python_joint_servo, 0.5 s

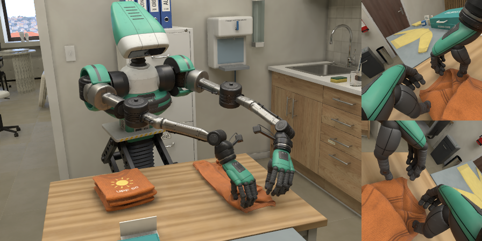R joints 86 -9 -86 24 -114 50 -155, 698 49 32, -6 -2 -100, 96 26 -7, 37, tips 15 21 124, 21 73 125, 4 73 125, -12 74 121, -28 76 109. L joints 87 19 -95 25 139 -49 -42, 717 147 51, -7 -36 -93, -85 52 -13, 39, tips 14 -20 124, 21 -74 126, 3 -74 125, -13 -74 122, -27 -75 109. Torso joints 229. Base. Camera 1564 -676 641, -83 48 -28, 51 86 -4
right.servo_j([1.501, -0.161, -1.501, 0.422, -1.982, 0.880, -2.714])
right.gripper.move(0.037)
right.move_thumb(0.015, 0.021, 0.124)
right.move_index(0.021, 0.073, 0.125)
right.move_middle(0.004, 0.073, 0.125)
right.move_ring(-0.012, 0.074, 0.121)
right.move_little(-0.028, 0.076, 0.109)
left.servo_j([1.517, 0.334, -1.658, 0.443, 2.430, -0.861, -0.732])
left.gripper.move(0.039)
left.move_thumb(0.014, -0.020, 0.124)
left.move_index(0.021, -0.074, 0.126)
left.move_middle(0.003, -0.074, 0.125)
left.move_ring(-0.013, -0.074, 0.122)
left.move_little(-0.027, -0.075, 0.109)
torso.move(0.229)
base.move(0.000, 0.000, 0.000)

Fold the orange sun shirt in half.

right.servo_j([1.481, -0.196, -1.499, 0.353, -1.976, 0.848, -2.746])
left.servo_j([1.532, 0.368, -1.676, 0.498, 2.426, -0.866, -0.717])
left.gripper.move(0.037)
left.move_thumb(0.015, -0.021, 0.125)
left.move_index(0.021, -0.073, 0.126)
left.move_middle(0.004, -0.073, 0.125)
left.move_ring(-0.012, -0.074, 0.122)
